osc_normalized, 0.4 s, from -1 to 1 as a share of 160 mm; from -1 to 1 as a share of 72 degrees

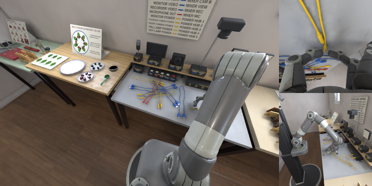R 501 -137 24, -12 46 -88, -99 -6 10, 13, tips 0 -19 158, 30 125 157, 0 17 160, -30 124 158. Base. Head 16 52. Camera 12 177 701, 59 17 -79, 28 -96 0

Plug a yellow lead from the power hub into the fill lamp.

[-0.004, 0.000, -0.124, 0.000, 0.000, 0.000, 0.83, 0.000, 0.000, 0.000, 0.000, 0.000, 0.000, 0.000, 0.000, 0.000, 0.000, 0.000, 0.000, 0.000, 0.000, 0.000, 0.000, 0.000]
